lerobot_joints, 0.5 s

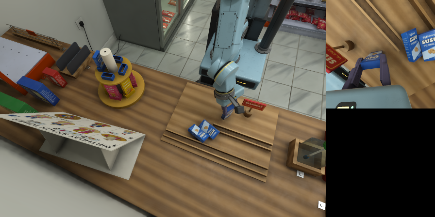R joints 12 19 19 125 20 29 98, 489 87 929, 21 32 -92, 83 -55 0, 38. Torso joints 457. Base. Camera 887 39 1604, -42 -25 -87, -40 92 -7
{"j1.pos": 11.9, "j2.pos": 19.0, "j3.pos": 18.8, "j4.pos": 124.8, "j5.pos": 19.8, "j6.pos": 29.4, "j7.pos": 97.8, "grip.pos": 53, "t1.pos": 456.9, "forward.pos": 0.0, "left.pos": 0.0, "turn_left.pos": 0.0}

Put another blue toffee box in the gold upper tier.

{"j1.pos": 11.4, "j2.pos": 16.1, "j3.pos": 17.5, "j4.pos": 122.9, "j5.pos": 17.0, "j6.pos": 34.8, "j7.pos": 98.4, "grip.pos": 0, "t1.pos": 456.9, "forward.pos": 0.0, "left.pos": 0.1, "turn_left.pos": 0.0}
